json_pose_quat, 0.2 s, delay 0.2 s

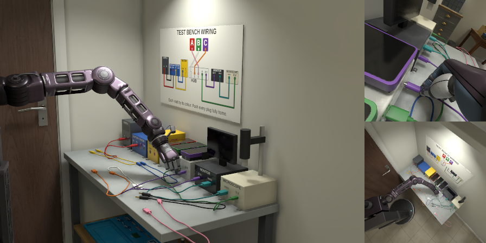R -47 -722 39, 5 -30 -95, -98 -18 0, 0, tips 9 38 104, 14 43 105, 6 37 57, -8 34 52, -17 33 46. Base. Camera -1514 -352 523, 95 -25 -19, -25 -97 0
{"arm": {"position": [-0.047, -0.722, 0.039], "rotation": [0.101, 0.760, -0.631, 0.119], "gripper": 0.000, "thumb": [0.009, 0.038, 0.104], "index": [0.014, 0.043, 0.105], "middle": [0.006, 0.037, 0.057], "ring": [-0.008, 0.034, 0.052], "little": [-0.017, 0.033, 0.046]}, "base": [0.000, 0.000, 0.000]}

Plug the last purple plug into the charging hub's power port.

{"arm": {"position": [-0.041, -0.728, 0.040], "rotation": [0.100, 0.757, -0.635, 0.123], "thumb": [0.016, 0.066, 0.090], "index": [0.020, 0.014, 0.088], "middle": [0.005, 0.037, 0.054], "ring": [-0.008, 0.034, 0.049], "little": [-0.018, 0.034, 0.043]}}
